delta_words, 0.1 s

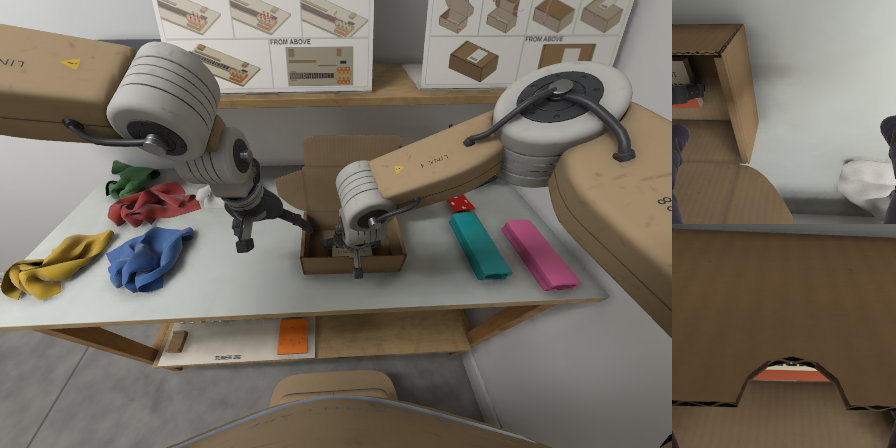R 39 488 348, -2 89 45, -100 -1 -3, 98, tips 0 -61 146, 0 54 146. L -133 376 305, 6 96 28, -100 7 -4, 126, tips 0 74 146, 0 -74 147. Base. Head -3 49. Camera 1312, 0 76 66, 100 0 0

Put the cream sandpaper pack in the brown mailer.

R down 7 tipaway 0 close 14t500504501i500494501 L right 0t500500500i500499500 B500500500
